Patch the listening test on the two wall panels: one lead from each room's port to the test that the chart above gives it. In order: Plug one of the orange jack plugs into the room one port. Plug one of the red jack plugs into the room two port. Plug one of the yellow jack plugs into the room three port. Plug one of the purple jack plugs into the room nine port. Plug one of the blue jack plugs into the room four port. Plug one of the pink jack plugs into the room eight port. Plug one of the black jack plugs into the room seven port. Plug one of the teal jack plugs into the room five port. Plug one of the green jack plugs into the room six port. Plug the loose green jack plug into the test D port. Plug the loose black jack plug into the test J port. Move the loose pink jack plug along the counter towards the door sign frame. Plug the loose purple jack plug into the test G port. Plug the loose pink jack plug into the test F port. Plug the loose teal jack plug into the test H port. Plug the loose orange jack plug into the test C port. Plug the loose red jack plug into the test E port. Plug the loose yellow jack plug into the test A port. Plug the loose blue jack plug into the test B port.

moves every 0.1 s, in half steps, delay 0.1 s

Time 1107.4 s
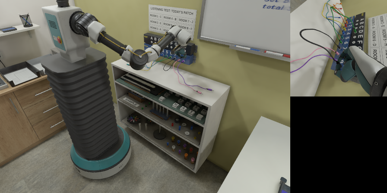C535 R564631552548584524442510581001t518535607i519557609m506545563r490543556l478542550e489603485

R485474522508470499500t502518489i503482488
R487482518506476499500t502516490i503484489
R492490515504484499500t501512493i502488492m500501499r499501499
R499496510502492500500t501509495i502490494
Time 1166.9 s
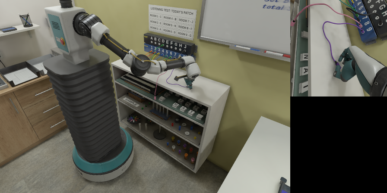C535 R574669515526596509482495598005t517531604i519559605m507544571r490540562l479539556e492606472

R511454510494534511500m500500502r500500502
R518460513494548515500m500500501r500500501l500500501
R522464515496558516500
R520470515498562514500
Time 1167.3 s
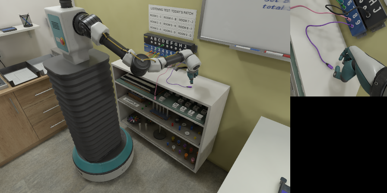C535 R577660517519598500510499599011t517528606i518566607m506543574r490540565l479539559e492604469

R518474513499564510500
R517478510501566508500
R513480508505566509500
R511484506507564507500
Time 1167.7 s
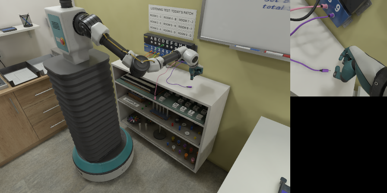C535 R581656519509599493555501583011t517528606i518566607m506543574r490540566l479539559e491607471

R510488503507564505500
R508490501508564503500
R504492499508566501500
R500492498508566499500
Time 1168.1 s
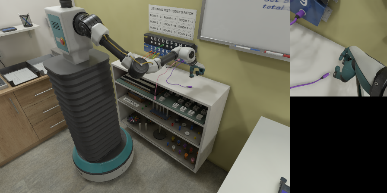C535 R583654519502600496588500548011t517528606i518566607m506543574r490540566l479539559e489611474

R499494496510564497500
R497498494511564495500
R497500494511564495500
R493500493513564494500
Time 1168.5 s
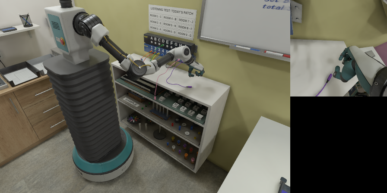C535 R583654518504600502600496502011t517528606i518566607m506543574r490540566l479539559e486616478

R491502493513562492500
R487504492513562492500
R485504492513564492500
R485508492512562489500
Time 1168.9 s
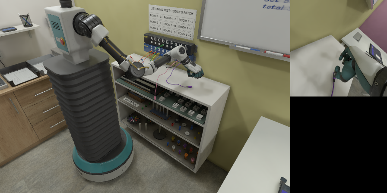C535 R582655517513599509589492456011t517528606i518566607m506543574r490540566l479539559e483621484

R483510492512562487500
R479510493512564487500
R477512493512562487500
R478514495512558486500
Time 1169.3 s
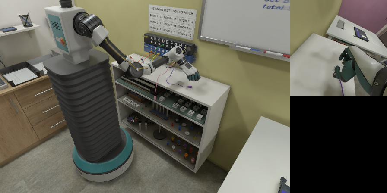C535 R579657515526596509558492419011t517528606i518566607m506543574r490540566l479539559e481624492

R478516495510556485500
R478514497508550487500
R480514497506540489500
R486518500503526492500
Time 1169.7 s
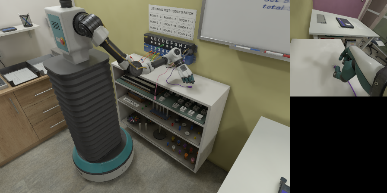C535 R575661514538592503522494403011t517528606i518566607m506543574r490540566l479539559e479626501

R490522499503516496500
R494518499
R498510500
hold
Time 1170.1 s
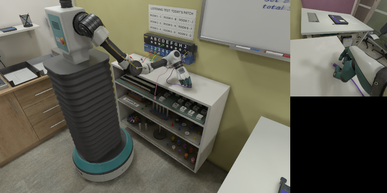C535 R574666513541591500512495401011t517528606i518566607m506543574r490540566l479539559e478626504

hold
hold
R496496499
R496500499500500498500
R494514499501502496500
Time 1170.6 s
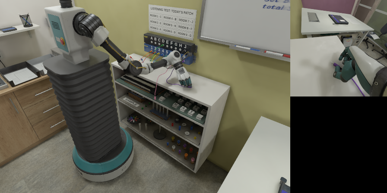C535 R574667513541591500512495401011t517528606i518566607m506543574r490540566l479539559e478626504

R492528499501502492500
R494528501
R496520501
R498508500
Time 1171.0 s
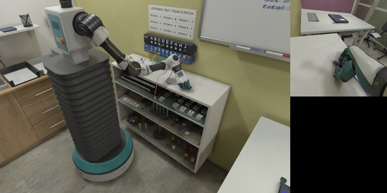C535 R573672513544590500511495401011t517528606i518566607m506543574r490540566l479539559e476627504

R496506499
hold
hold
R498504498t499504501i500495500
hold
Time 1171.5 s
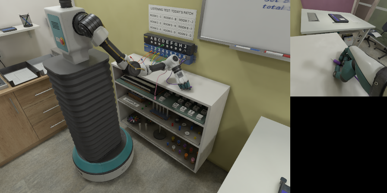C535 R573673514545589501511495401010t518529605i518566607m506543574r490540566l479539559e476627505

Ri501495500
Rt499502501i501495500
Ri501495500
Rt498502501i500495500
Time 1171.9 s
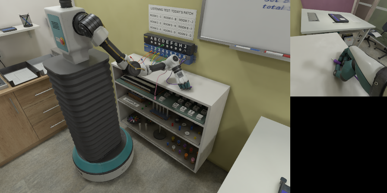C535 R573673514545589501511495401004t519533606i518560608m506543574r490540566l479539559e476627505

Rt499499500i500499499
Rt499503499i500497498m500500498r500500499l500500499
Rt499507497i501494496m500500497r500500497l501500497
Rt500508497i502493496m500500497
